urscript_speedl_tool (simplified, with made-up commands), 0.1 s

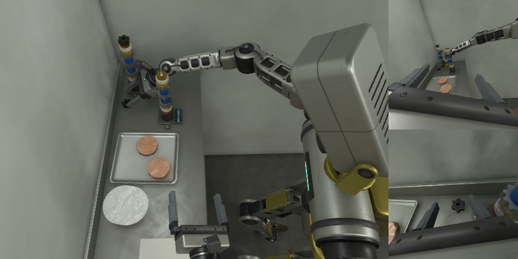R -262 868 725, -80 57 -20, -24 0 97, 71. L 1 665 237, -14 7 99, 90 42 10, 110. Base. Camera 930, 0 84 55, 100 0 0

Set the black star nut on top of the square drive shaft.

right: speedl(in_tool([-0.060, -0.002, 0.092, 0.00, 0.00, 0.00]), a=5)
right: rq_move(91)
left: speedl(in_tool([0.000, 0.000, 0.000, 0.00, 0.00, 0.00]), a=5)
left: rq_move(0)
set_base([0.000, 0.000, 0.00])
